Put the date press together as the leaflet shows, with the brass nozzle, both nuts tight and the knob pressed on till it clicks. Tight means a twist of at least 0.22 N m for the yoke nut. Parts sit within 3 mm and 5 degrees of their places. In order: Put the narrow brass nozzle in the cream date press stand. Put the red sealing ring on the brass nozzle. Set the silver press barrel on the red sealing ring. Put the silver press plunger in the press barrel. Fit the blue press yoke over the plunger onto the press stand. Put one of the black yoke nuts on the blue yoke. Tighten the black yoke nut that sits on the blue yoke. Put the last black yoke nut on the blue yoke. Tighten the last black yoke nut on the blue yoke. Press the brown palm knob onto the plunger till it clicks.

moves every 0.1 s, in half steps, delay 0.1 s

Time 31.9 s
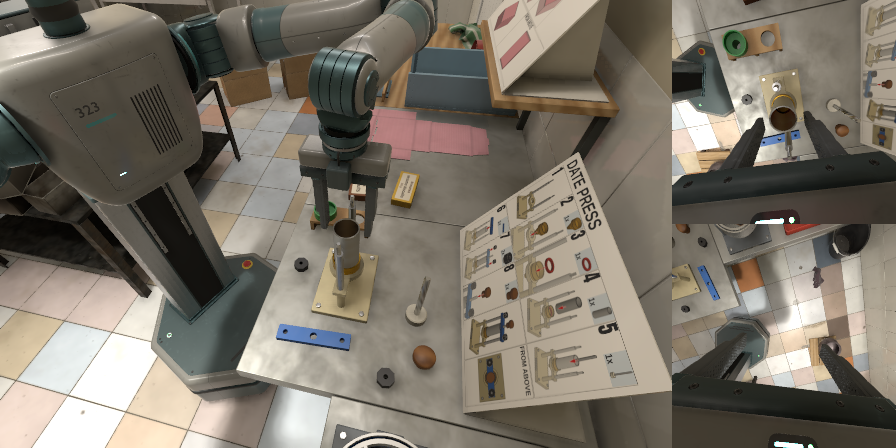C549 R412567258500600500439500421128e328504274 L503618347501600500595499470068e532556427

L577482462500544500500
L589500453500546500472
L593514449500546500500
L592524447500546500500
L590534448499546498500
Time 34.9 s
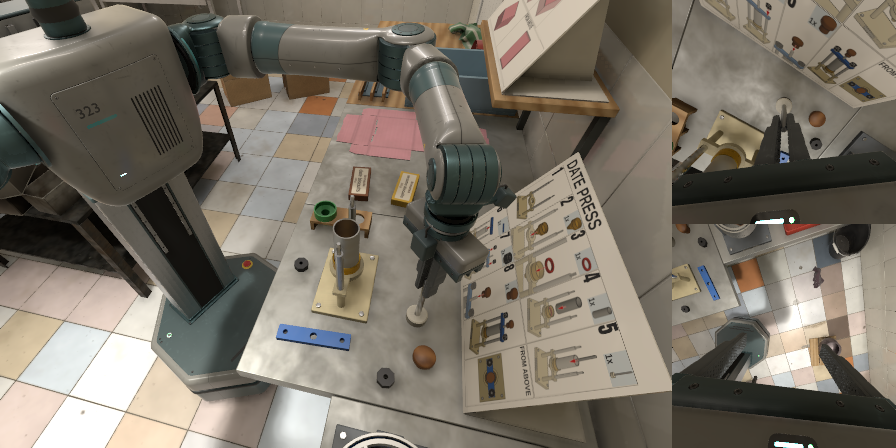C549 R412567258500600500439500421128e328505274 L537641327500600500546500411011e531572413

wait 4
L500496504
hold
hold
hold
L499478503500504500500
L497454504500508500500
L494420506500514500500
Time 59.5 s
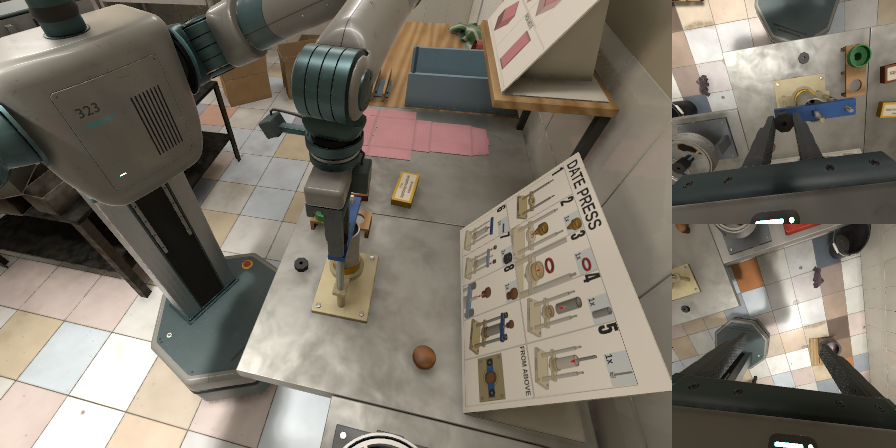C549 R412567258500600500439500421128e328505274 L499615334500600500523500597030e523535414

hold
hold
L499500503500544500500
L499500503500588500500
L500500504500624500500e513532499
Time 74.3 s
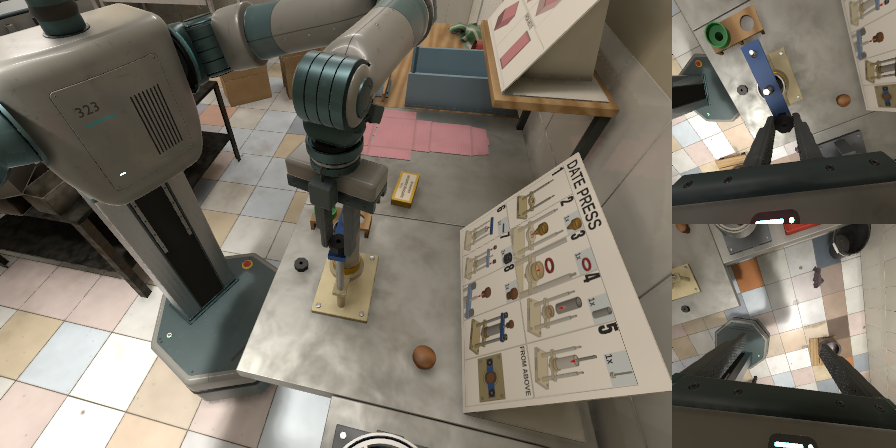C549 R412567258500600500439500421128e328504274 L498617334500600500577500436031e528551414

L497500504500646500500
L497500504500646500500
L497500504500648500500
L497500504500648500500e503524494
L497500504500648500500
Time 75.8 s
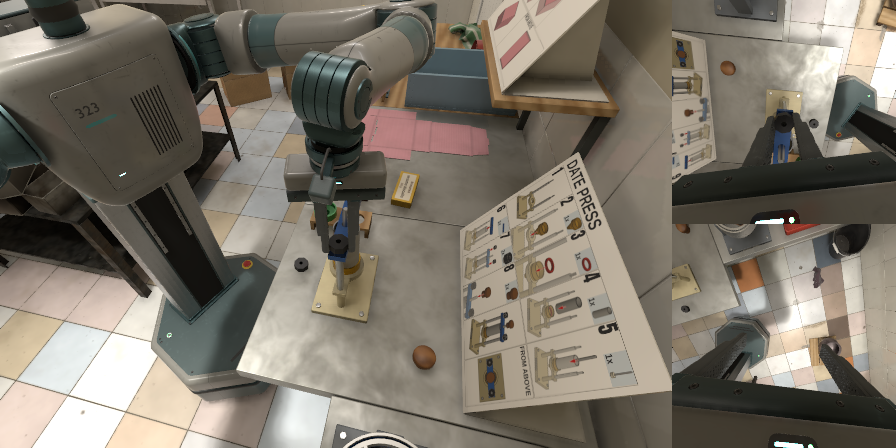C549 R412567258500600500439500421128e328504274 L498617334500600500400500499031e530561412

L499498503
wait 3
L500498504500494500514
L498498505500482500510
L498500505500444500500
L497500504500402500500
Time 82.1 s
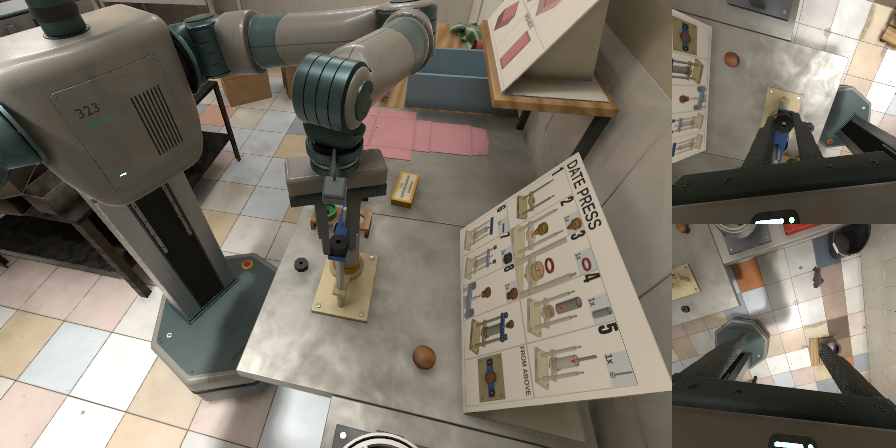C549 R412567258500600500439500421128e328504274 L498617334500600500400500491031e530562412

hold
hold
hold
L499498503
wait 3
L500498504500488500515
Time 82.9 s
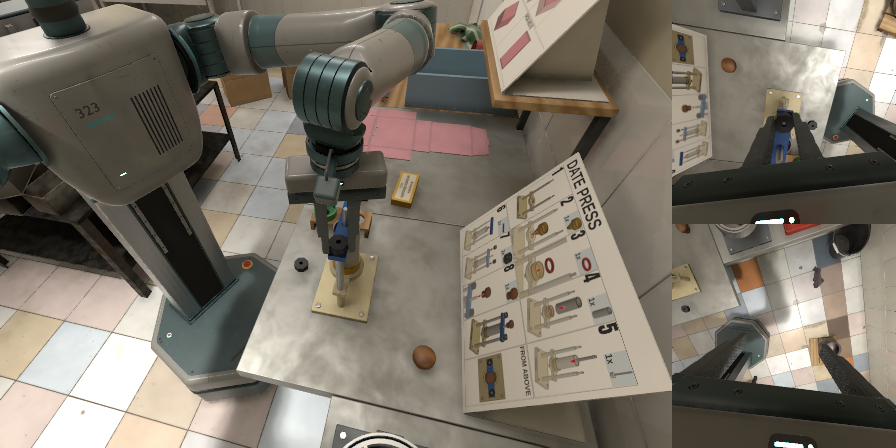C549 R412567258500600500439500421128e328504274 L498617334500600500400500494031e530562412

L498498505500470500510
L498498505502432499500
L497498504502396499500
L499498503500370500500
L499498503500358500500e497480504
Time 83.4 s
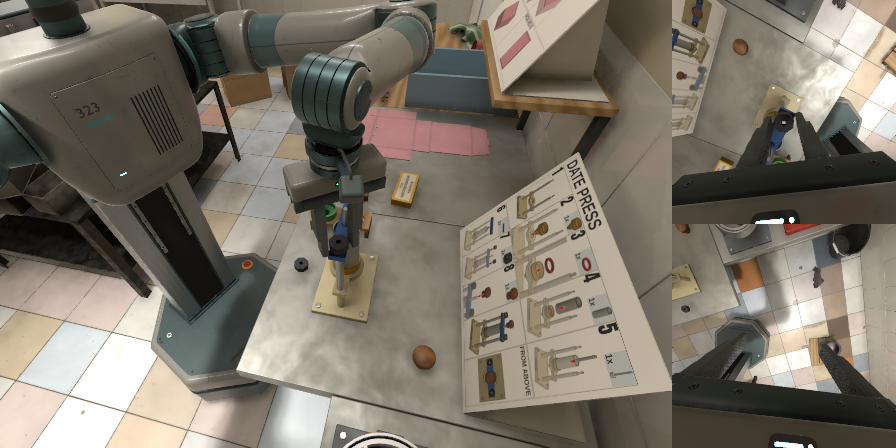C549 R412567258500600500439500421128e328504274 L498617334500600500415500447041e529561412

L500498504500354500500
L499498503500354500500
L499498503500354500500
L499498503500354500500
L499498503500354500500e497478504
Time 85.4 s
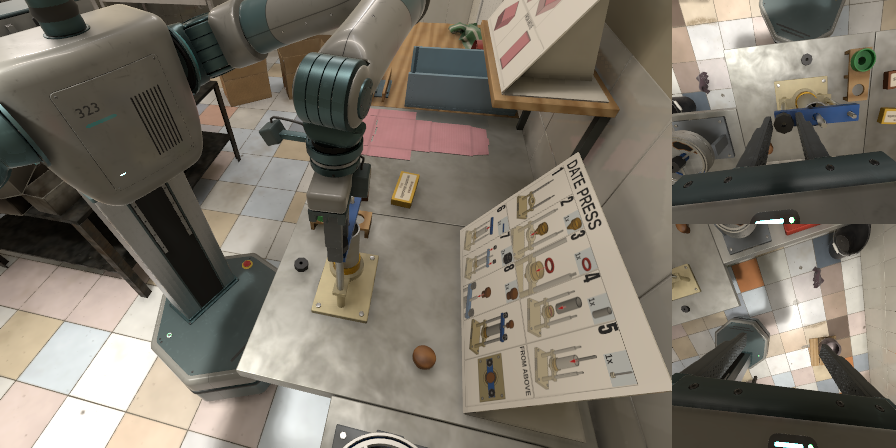C549 R412567258500600500439500421128e328504274 L498617334499600499504501600041e525539415

L500498504500516500500
L499498503500570500500
L500498504499610498500
L500498504499632498500
L500498504499642498500
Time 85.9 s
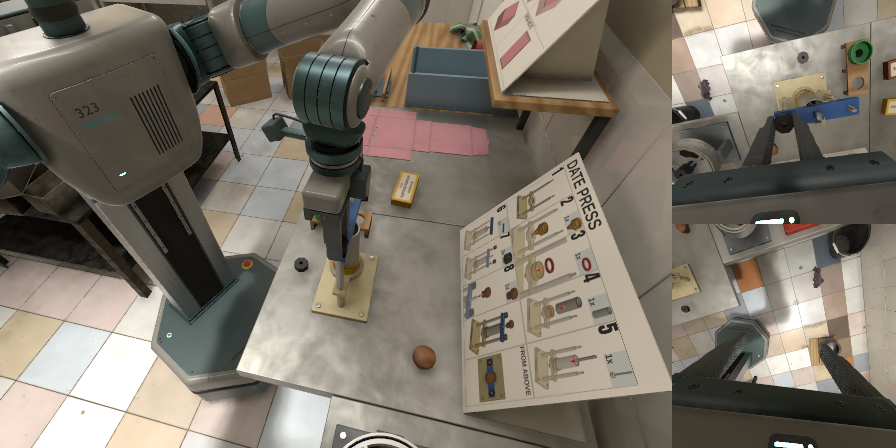C549 R412567258500600500439500421128e328504274 L498617334500600500545501589031e526542415

L499498503500646500500e510532497
L499498503500646500500
L499498503500646500500
L499498503498646501500
L499498503498648501500
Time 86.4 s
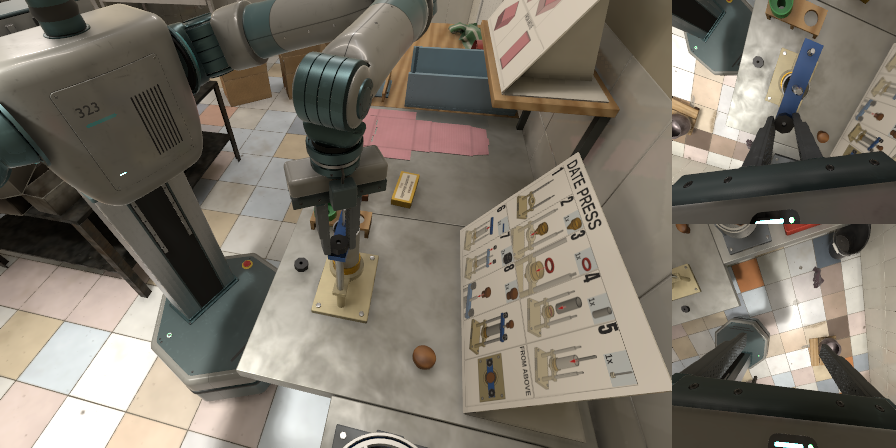C549 R412567258500600500439500421128e328504274 L498617334499600500599501516031e527547414

L499498503498648501500e505530493
L499498503498648501500
L497498504498646501500
L497498504500646500500e503524494
L497498504500646500500
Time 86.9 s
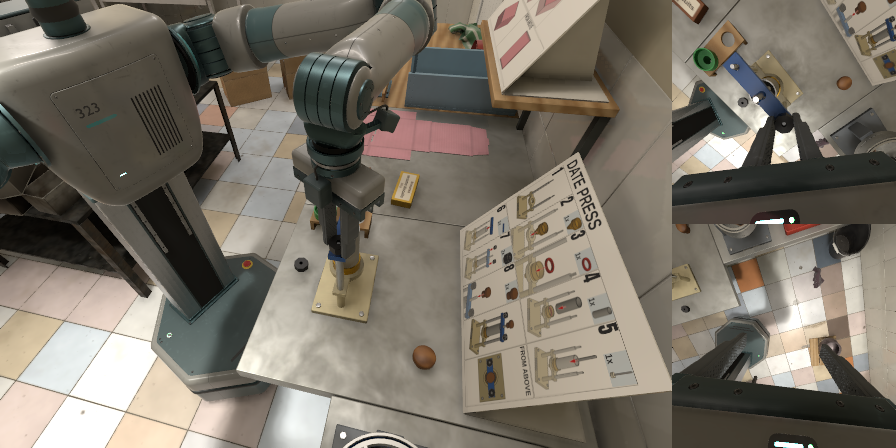C549 R412567258500600500439500421128e328505274 L499617334500600500555500417031e529554413

L497498504500648500500
L497498504500648500500
L497498504500648500500e503520496
L496498505500648500500
L496498505500640500500
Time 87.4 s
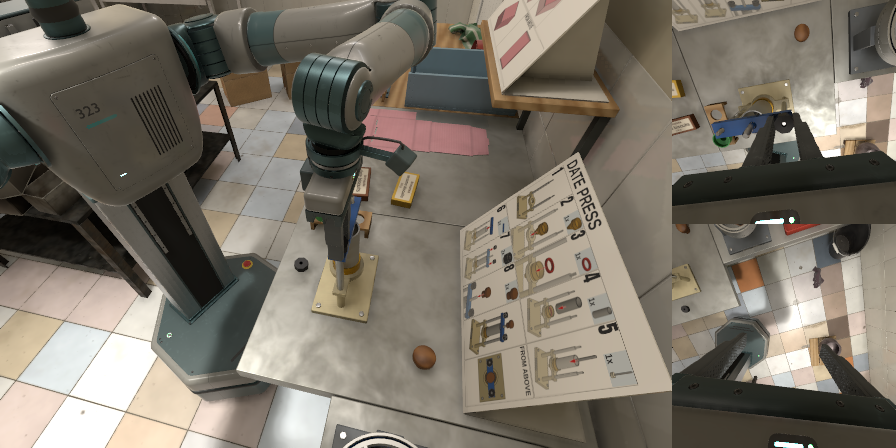C549 R412567258500600500439500421128e328505274 L499617334500600500455500411031e529558413

L496498505500600500500
L497498506501556502500
hold
hold
hold
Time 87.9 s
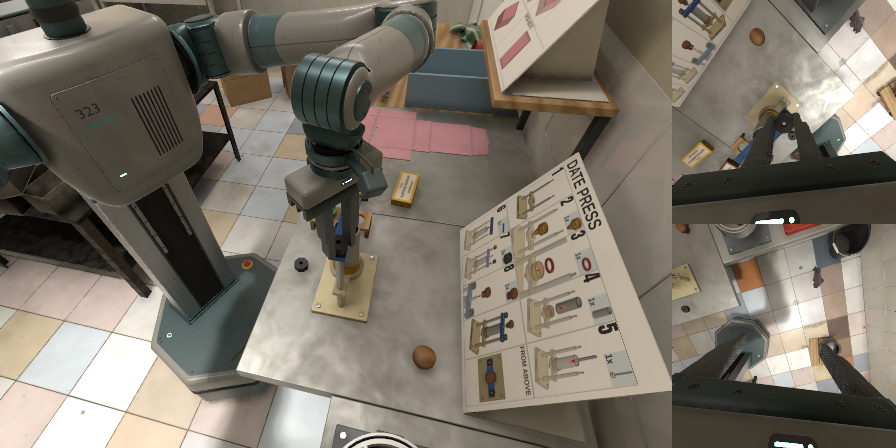C549 R412567258500600500439500421128e328505274 L498617334500600500421500439031e529560412

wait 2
L497498506501502502500
L497498506501510502500
L497498506501518502500
L497498506501524502500
L497498506501526502500
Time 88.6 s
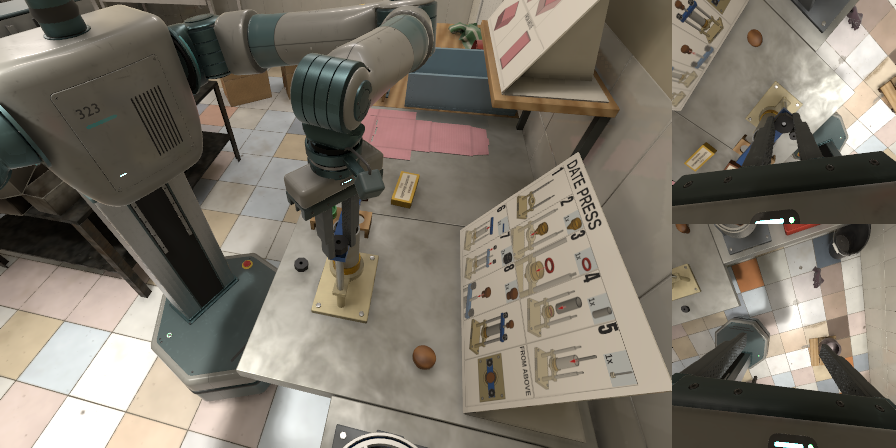C549 R412567258500600500439500421128e328505274 L498617334500600500417500444031e529561412

L497498506501528502500
L497498506501528502500
L497498506501528502500
L497498506501526502500
L497498506501526502500
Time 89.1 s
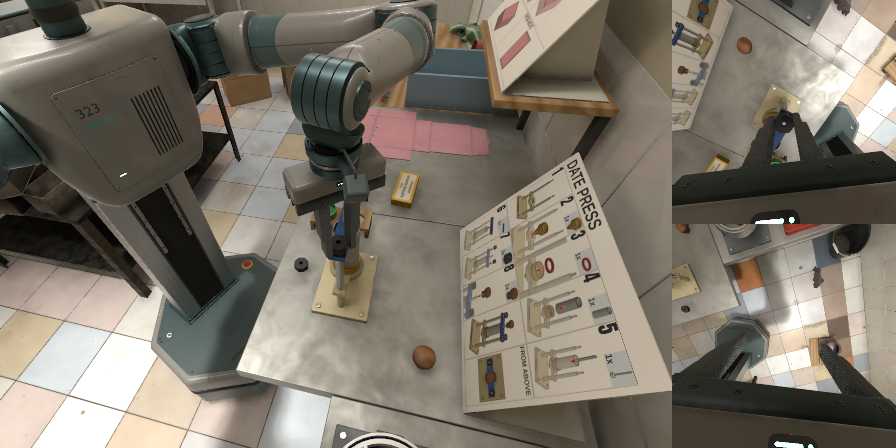C549 R412567258500600500439500421128e328505274 L498617333500600500408500461031e530562412

L497498506501528502500
L498498505501528502500
L499498507501528502500
L499498507503522501500
L499498507503518501500
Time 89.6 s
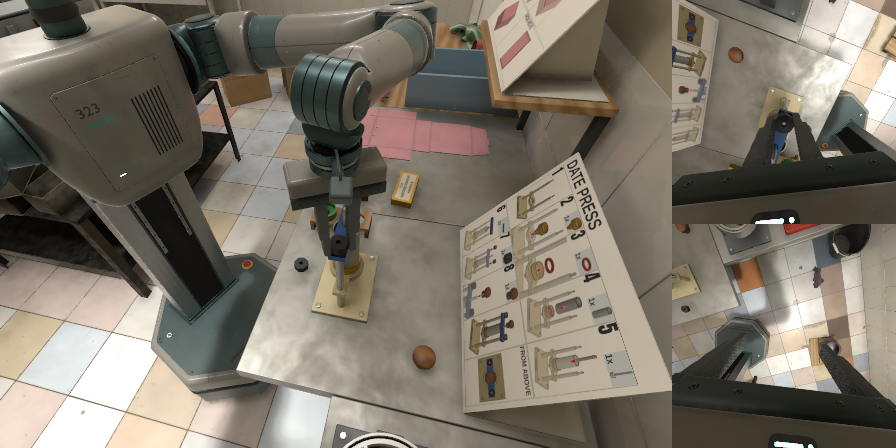C549 R412567258500600500439500421128e328505274 L498617333500600500402500479031e530562412

L499498507503514501500
L500498504500496500500
hold
hold
hold
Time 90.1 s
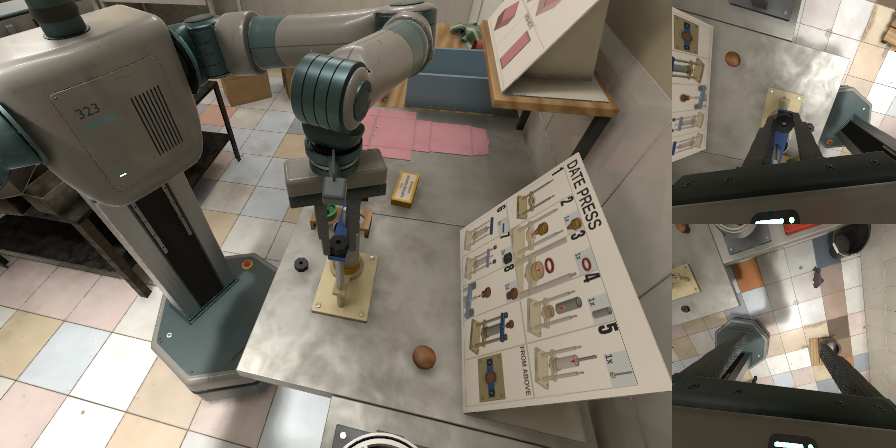C549 R412567258500600500439500421128e328505274 L498617334500600500402500482031e530563412

hold
L499498503500498500517
hold
hold
hold
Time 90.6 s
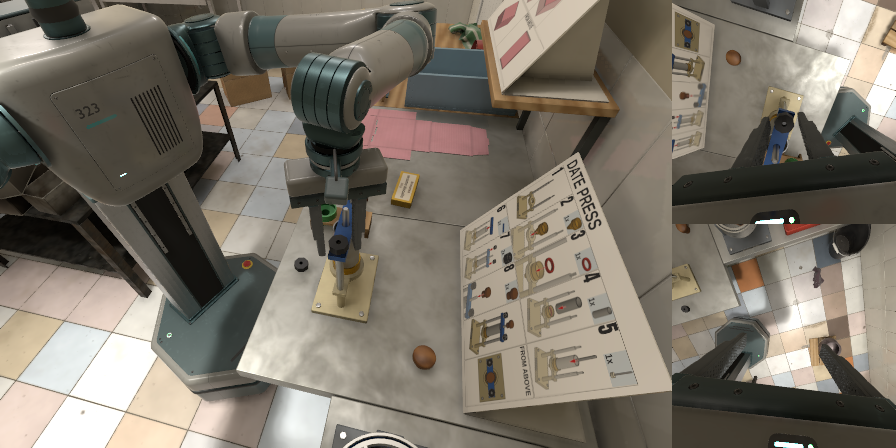C549 R412567258500600500439500421128e328505274 L498617334500600500402500481048e530563412

L499490503
L499474503
L492456507500496500500
L479446512500488500500
L458452523500480500500
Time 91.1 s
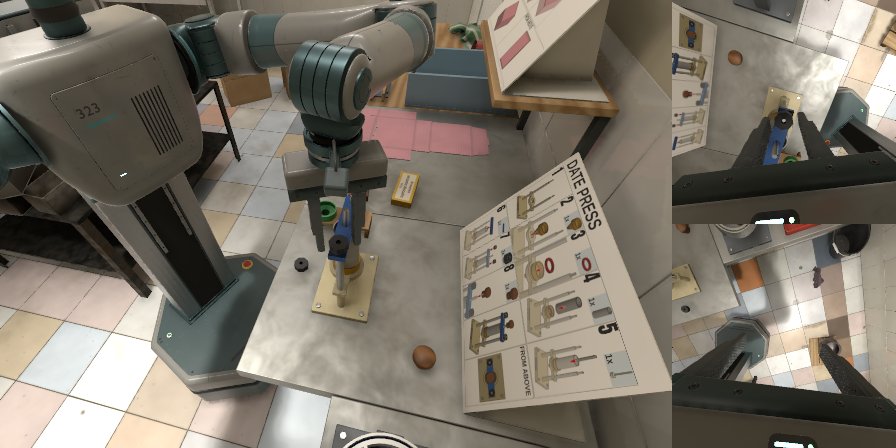C549 R412567258500600500439500421128e328505274 L498613334500600500402500480048e529561412

L434470534500476500500
L421502548500474500500
L424538560500474500500
L436572567500474500500e514530525
L453598567501474502500e516546530
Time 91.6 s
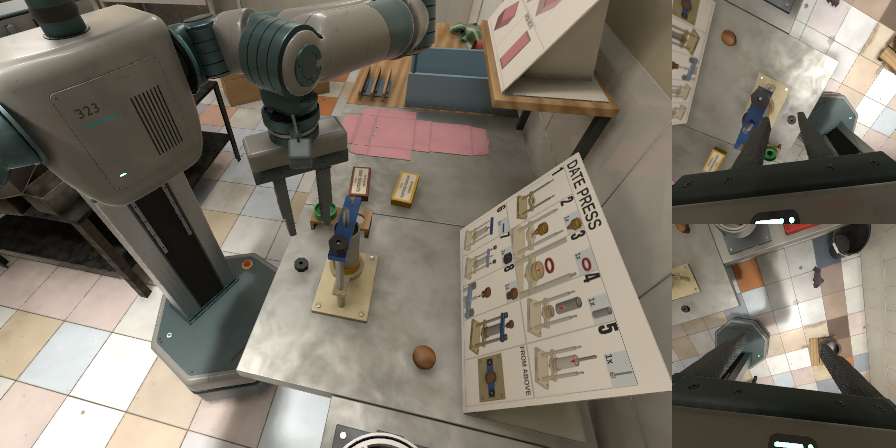C549 R412567258500600500439500421128e328505274 L484613343501600500408501462048e529558413

L464612563499474503500
L471618559499474503500
L475620555499474503500
L478624551500474500500
L479624546500474500500
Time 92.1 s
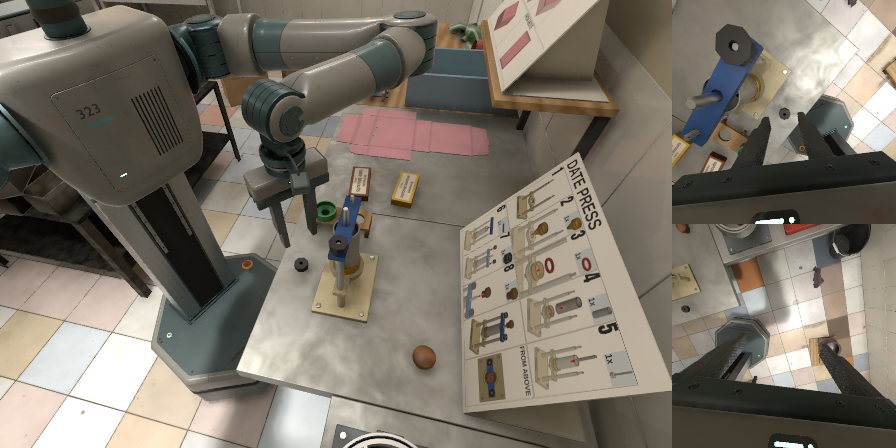C549 R412567258500600500439500421128e328505274 L478638355500600500417500445048e533572419

L484622536500474500500
L488608527500474500500
L491586516500474500500
L496558509500478500500
L497530504
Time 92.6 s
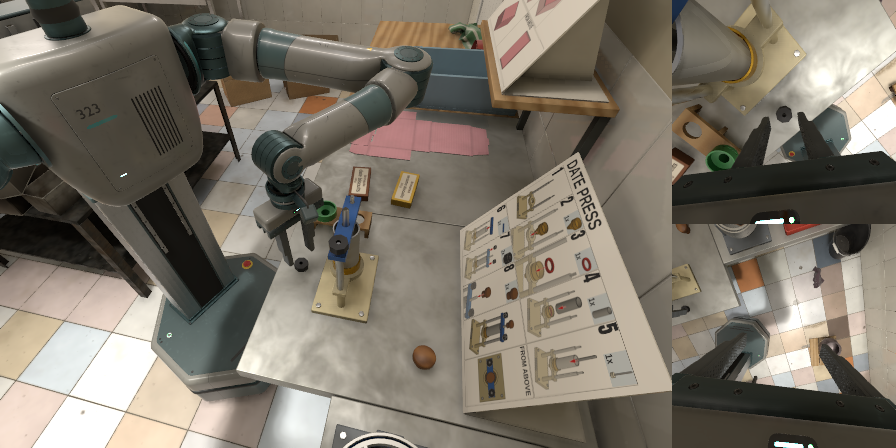C549 R412567258500600500439500421128e328505274 L475659359501600500428501431048e533588421

L499512503
hold
hold
hold
L499514503498502501500e501504506
L499530503
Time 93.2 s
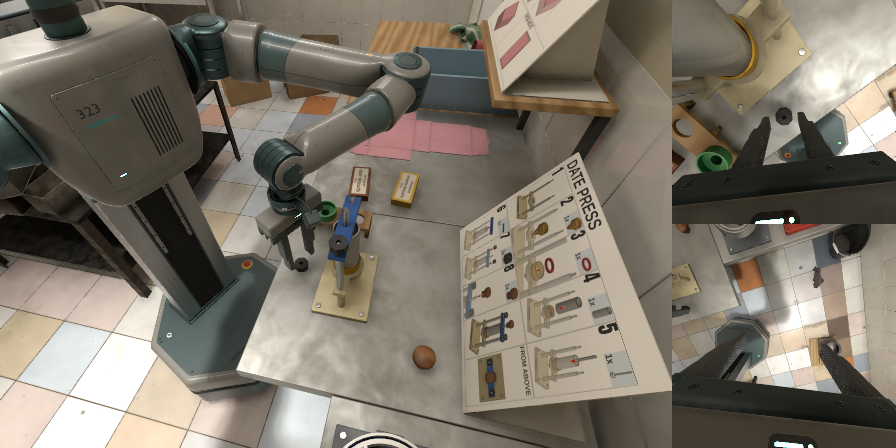C549 R412567258500600500439500421128e328505274 L475661359501600500430500429048e532589422

L500542504499502503500
L500540504
L499528503
hold
hold
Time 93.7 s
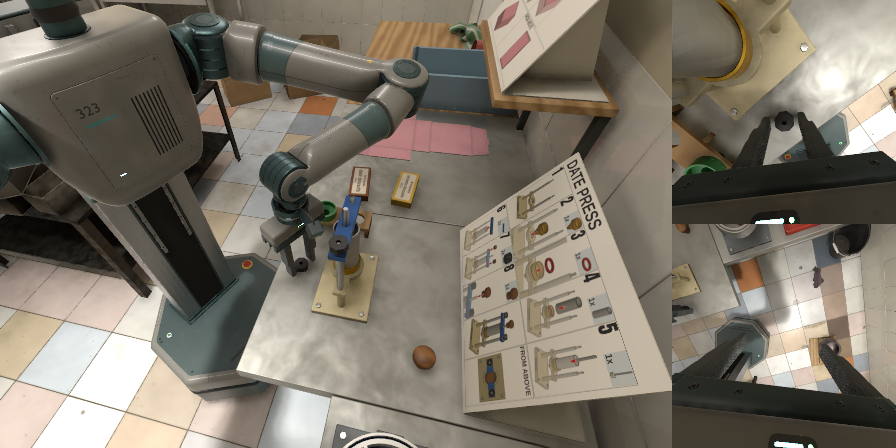C549 R412567258500600500439500421128e328505274 L475668360499600500429499430048e532593423

hold
L499500503499500498475
hold
hold
hold
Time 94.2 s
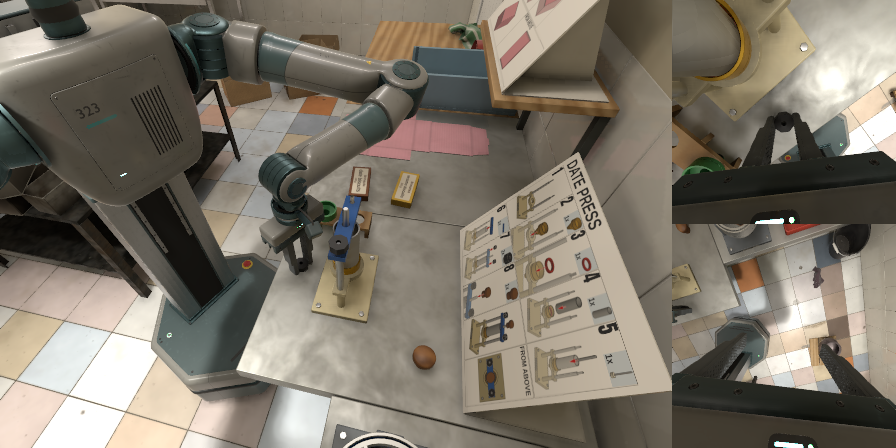C549 R412567258500600500439500421128e328505274 L475668360500600499429500430031e532593423

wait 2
L499478503
L502452504500502500500
L505412504500504500500
L508386507501506502500
L517366514501506502500
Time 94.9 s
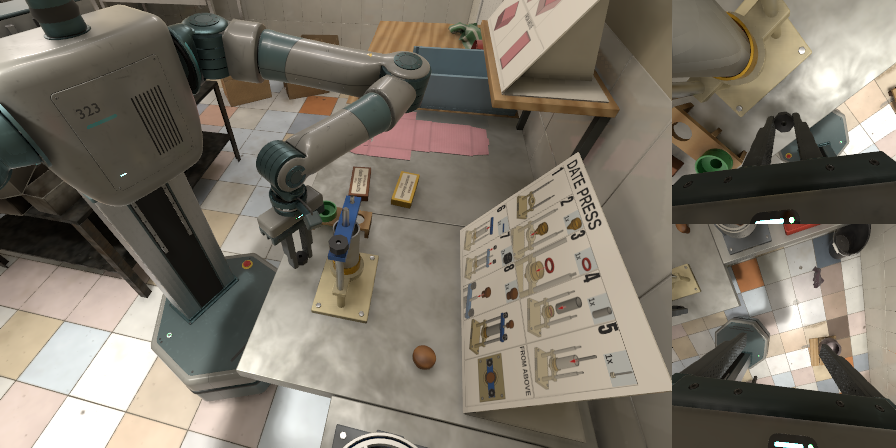C549 R412567258500600500439500421128e328505274 L476657360500600499428499431031e533586423

L527360520503506501500
L537360525502506499500e508404544
L545362528502506499500e505404554
L554366527500506500500
L562368525500506500500
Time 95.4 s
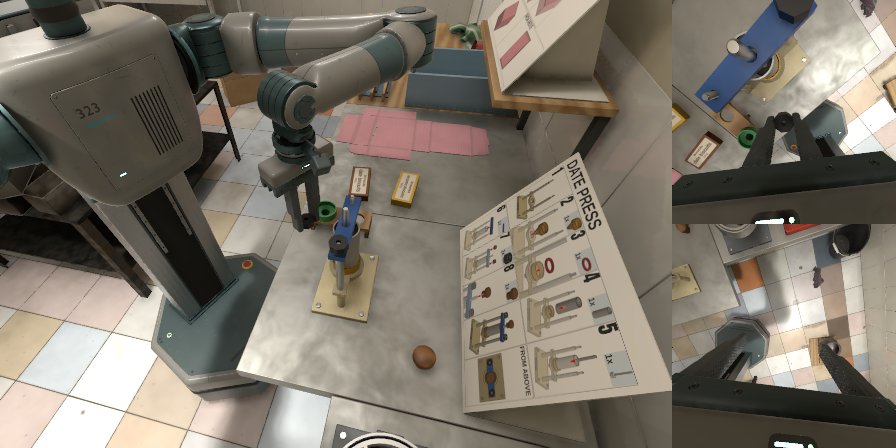C549 R412567258500600500439500421128e328505274 L484629364500600500425500434031e534567432

L571374518500508500500
L582388507
L588422486502506499500e497468520
L587460468502506499500
L573496462502506499500
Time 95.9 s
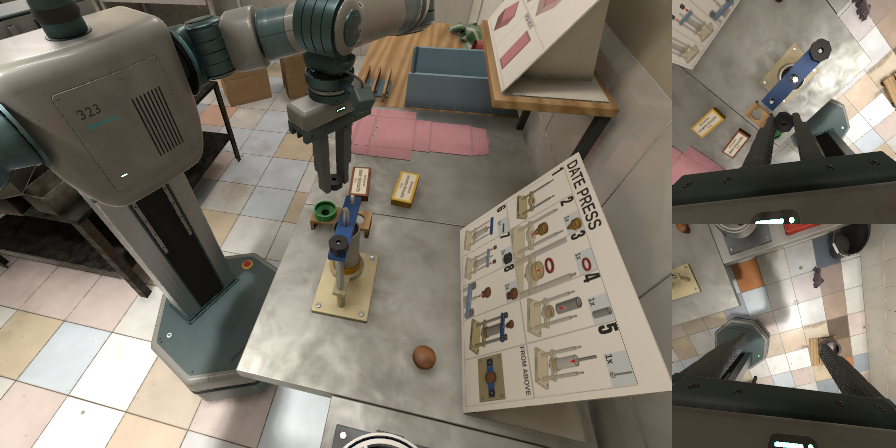C549 R412567258500600500439500421128e328505274 L498609365499600500422499437031e534558440

L554518466501506497500
L531520478
L513512491499504498500
hold
hold
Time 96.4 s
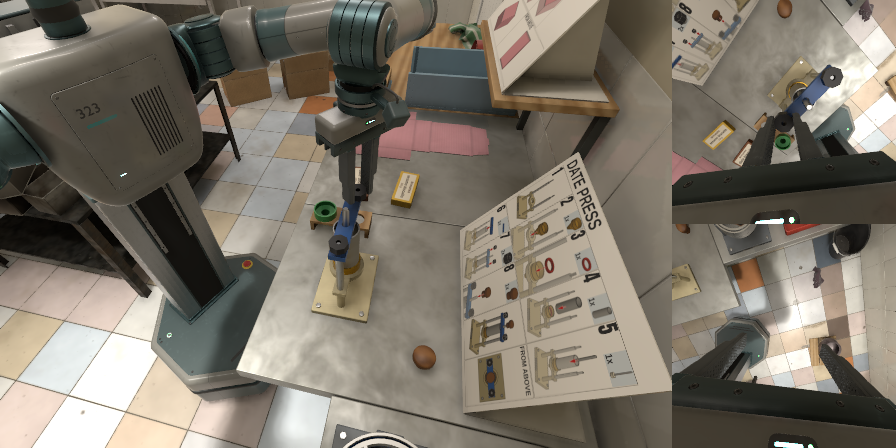C549 R412567258500600500439500421128e328505274 L507611359500600501420500440031e534560438

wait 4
L498500501
hold
hold
L497498504
L495498507
L492498511
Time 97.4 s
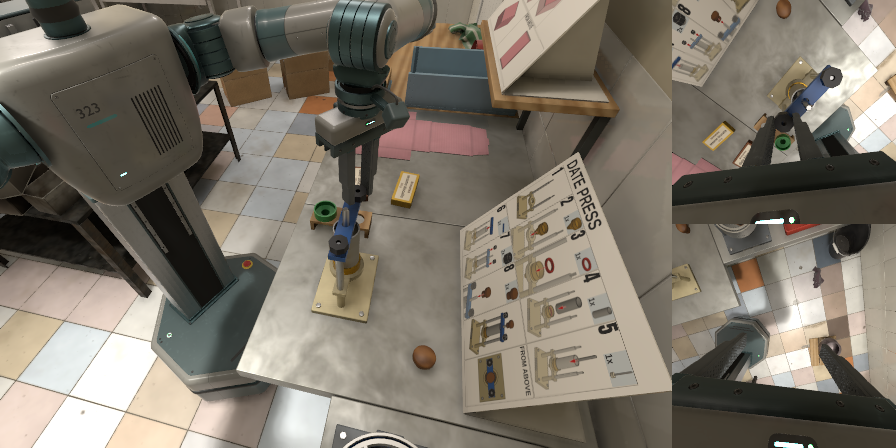C549 R412567258500600500439500421128e328505274 L507612359500600501420500440031e534560438

L492498511
L491498512
L491498512
L492498514499500498500
L493498513
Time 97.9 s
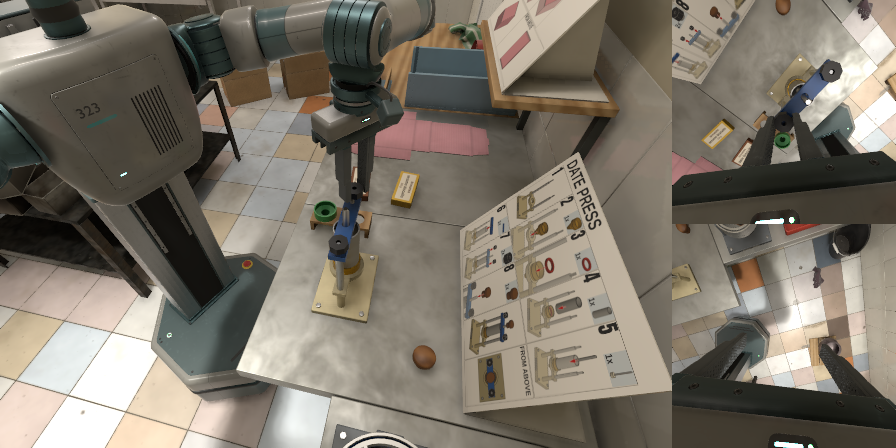C549 R412567258500600500439500421128e328505274 L506612361500600501420500440031e534560439

L494500510
L495504507
L497510504
L499512503
L499512503
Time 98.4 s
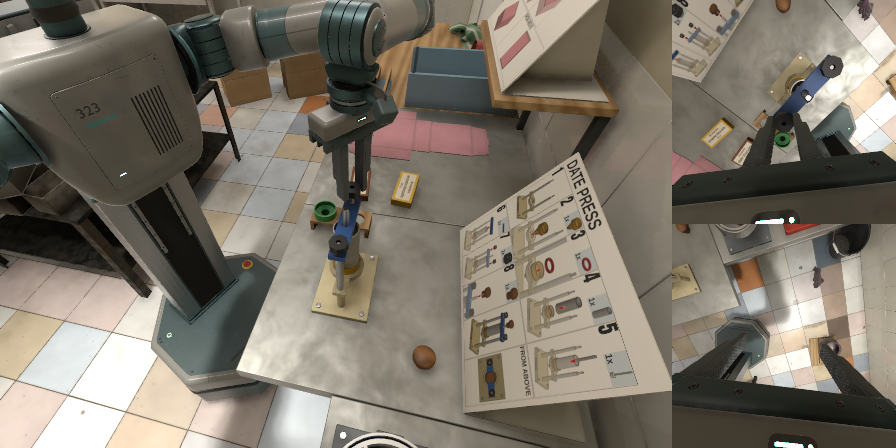C549 R412567258500600500439500421128e328505274 L505613362500600500420500440031e534561440

L499512503
L499514503
L499514503
L499510503
hold
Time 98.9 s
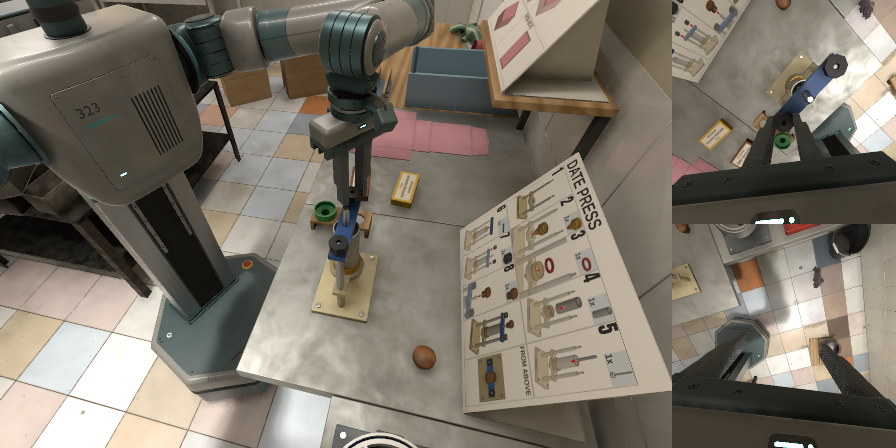C549 R412567258500600500439500421128e328505274 L505616362500600500420500440031e535562440

hold
hold
L499498503
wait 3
L498500501500488500515
L498502501500470500510
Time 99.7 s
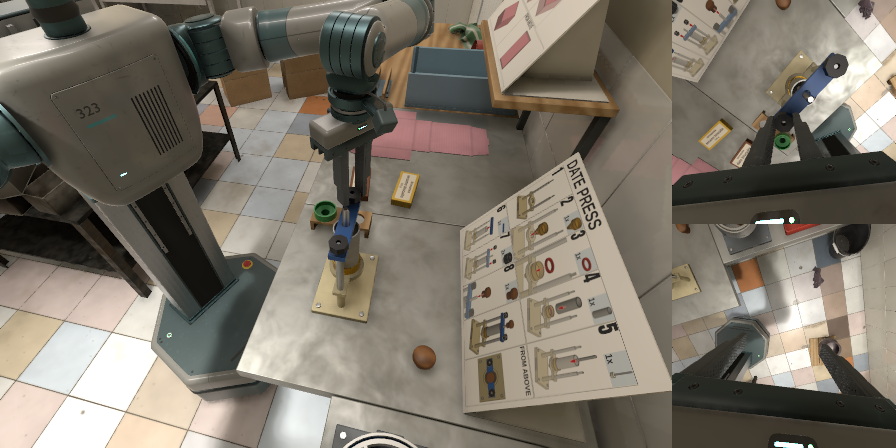C549 R412567258500600500439500421128e328505274 L505616362500600500421500439046e535562440

L498502501499432498500
L498500501499396498500
L499498503499370498500e497480504
L499498503498358501500
L499498503498354501500
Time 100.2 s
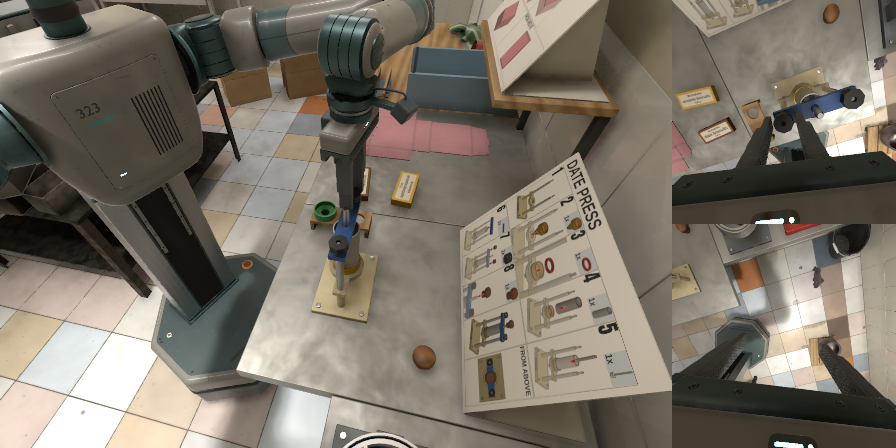C549 R412567258500600500439500421128e328505274 L505616362501600500468501405040e534561440

L499498503500354500500
L499498503500354500500e496476500
L498498501499354498500
L499498503499352498500
L499498503499352498500
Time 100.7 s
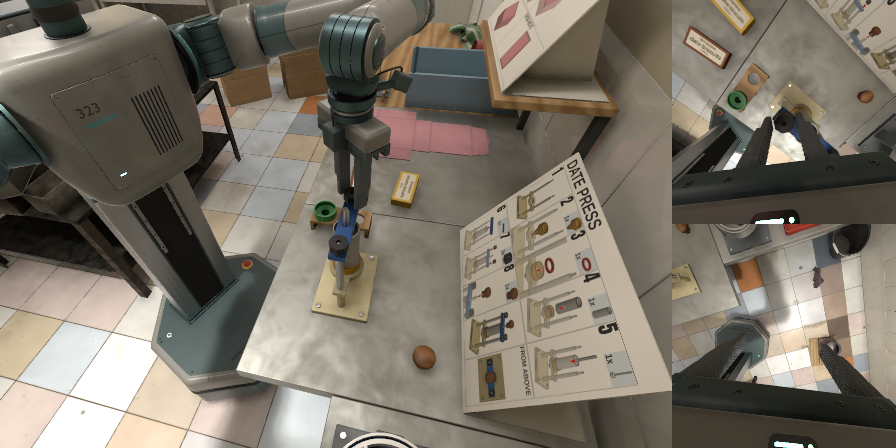C549 R412567258500600500439500421128e328505274 L505616362501600501573500432041e533555441

L499498503500352500500e495474503
L499498503500354500500
L499498503499354498500
L497498504499354498500
L499498503499354498500
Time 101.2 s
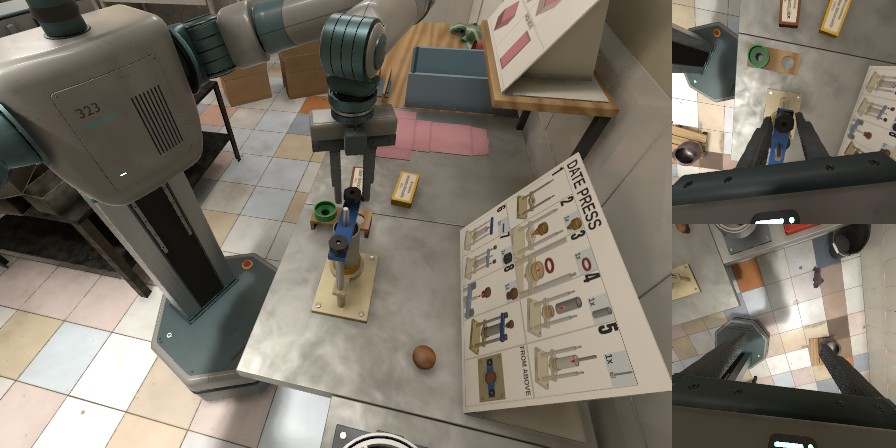C549 R412567258500600500439500421128e328505274 L505616362500600501595499530041e532550442

L498498501499352498500e493474499
L498496501500352500500
L498498501500354500500
L499498503500354500500e492472502
L499498503499354498500
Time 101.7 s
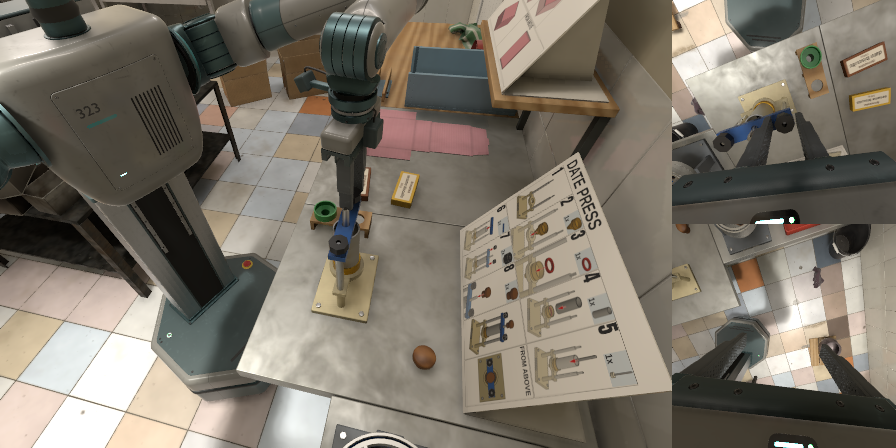C549 R412567258500600500439500421128e328505274 L505616362499600501522499598040e531545442

L499498503499352498500
L497498504499360498500
L499498503500400500500
L499498503500452500482
L498498501500526500500e501502497
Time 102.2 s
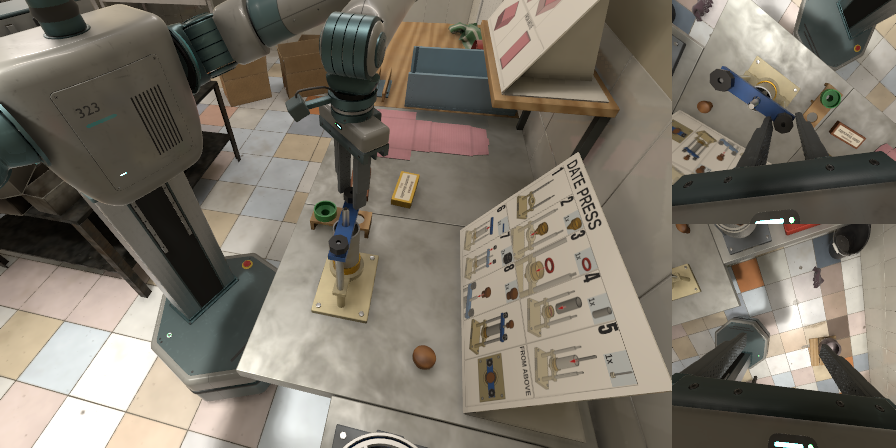C549 R412567258500600500439500421128e328505274 L505616362500600500444500583040e530541443

L498498501500586500500
L497498504500626500500
L497498504500642500500
L497498504500646500500e509528495
L499498503501646502500
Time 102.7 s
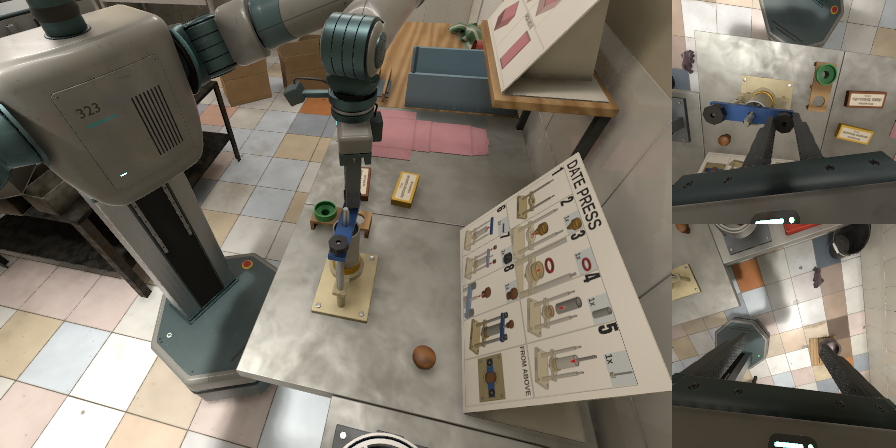C549 R412567258500600500439500421128e328505274 L505616362500600500517500599031e531545443

L499498503501646502500
L499498503501646502500
L499498503501648502500e507528492
L498498501500648500500
L498498501500648500500
